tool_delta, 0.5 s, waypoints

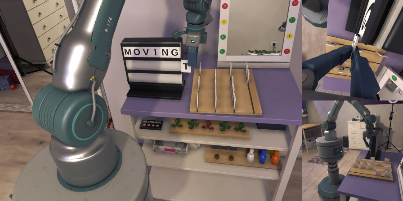R 116 487 900, -8 100 2, 26 0 97, 3. Camera 638, -6 58 81, 99 11 0

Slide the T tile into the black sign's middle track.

R513499501501500501497
